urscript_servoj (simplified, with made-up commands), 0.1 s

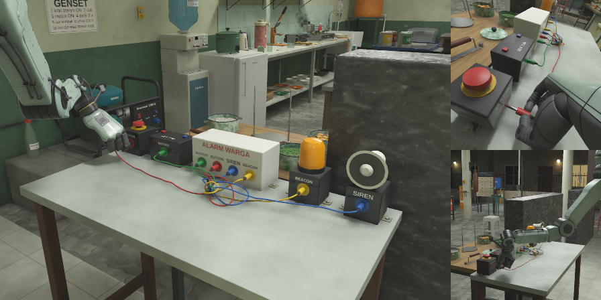R joints -45 35 55 -31 -96 142, 607 345 37, 35 18 -92, 0 -98 -19, 0, tips 24 42 128, 25 68 130, 8 54 74, -14 53 66. Torso joints 702. Base. Camera -248 -730 524, 76 54 -35, 58 -82 0
servoj([-0.7815, 0.6054, 0.9597, -0.5433, -1.6796, 2.4767])
rq_move(255)
set_thumb([0.024, 0.042, 0.128])
set_index([0.025, 0.068, 0.130])
set_middle([0.008, 0.054, 0.074])
set_ring([-0.014, 0.053, 0.066])
set_torso([0.702])
set_base([0.000, 0.000, 0.0000])

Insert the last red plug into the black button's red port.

servoj([-0.7740, 0.6210, 0.9316, -0.5435, -1.6646, 2.4778])
set_thumb([0.026, 0.054, 0.122])
set_index([0.027, 0.057, 0.124])
set_middle([0.008, 0.055, 0.074])
set_ring([-0.013, 0.052, 0.066])
set_base([0.000, 0.000, 0.0001])
